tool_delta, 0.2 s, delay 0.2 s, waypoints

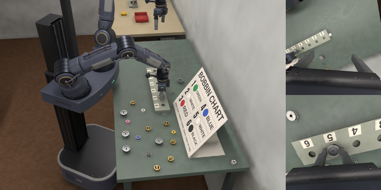R 118 1112 1312, 0 100 0, 6 0 100, 39. L 111 812 1673, 0 100 0, 41 0 91, 110. Base. Camera 1155, 0 65 76, 100 0 0

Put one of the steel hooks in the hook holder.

R500500504500500500517 L500500500500500500500 B500500499
